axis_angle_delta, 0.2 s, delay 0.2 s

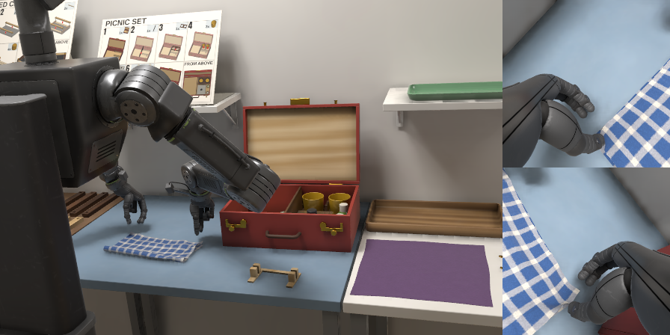R 434 -116 848, -22 1 -97, 93 31 -21, 30, tips 12 18 104, 20 60 106, 5 60 105, -8 34 55, -18 33 50. L 474 110 849, -35 -9 -93, -89 34 31, 30, tips 13 -18 105, 20 -61 106, 6 -61 105, -8 -34 55, -18 -33 50. Base. Camera -894 -763 1468, 90 32 -29, 31 -95 -8

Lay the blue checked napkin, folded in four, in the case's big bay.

right position: 0.1 0.2 1.9; rotation: 0.32 0.73 0.60 0.1; gripper: 2.9; thumb: 0.0 0.0 0.0; index: 0.0 0.0 0.0; middle: 0.0 -0.1 0.0; ring: 0.0 0.0 0.0; little: 0.0 0.0 0.0
left position: 0.1 0.2 1.9; rotation: 0.33 0.55 -0.76 0.1; gripper: 2.9; thumb: 0.0 0.0 -0.1; index: 0.0 0.0 0.0; middle: 0.0 0.0 0.0; little: 0.0 0.0 0.0
base: 0.0 0.0 0.0
